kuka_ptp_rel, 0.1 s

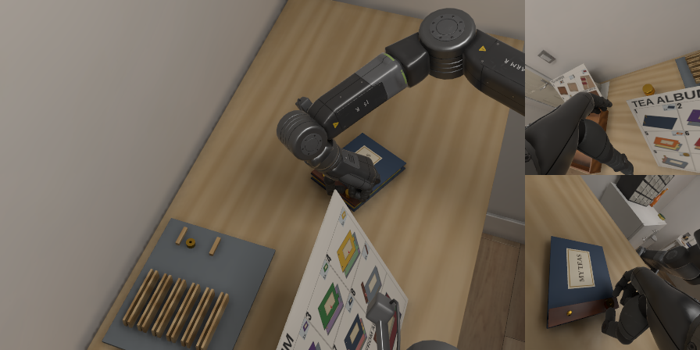R joints 94 58 -105 82 -72 106 26, 397 -402 31, 1 1 -100, -100 4 -1, 11, tips 17 28 106, 18 65 108, 7 44 71, -10 41 62, -22 39 56. L joints 90 27 -45 86 50 -106 38, 588 171 318, 0 0 -100, -100 0 0, 96, tips 15 12 123, 21 -106 124, 4 -106 125, -13 -107 122, -28 -104 102. Torso joints 244. Base. Camera 649 405 1116, -6 -63 -78, -99 13 -2

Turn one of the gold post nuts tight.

R: PTP_REL {A1 3.51, A2 -0.43, A3 -4.48, A4 3.88, A5 -3.66, A6 -0.74, A7 -7.17}
R: GRIP(11.5)
R: SET_little({little_x 0.0, little_y 0.5, little_z 1.4})
L: PTP_REL {A1 0.38, A2 -0.08, A3 0.08, A4 -0.10, A5 0.08, A6 -0.23, A7 -0.04}
SET_torso({t1 -2.1})
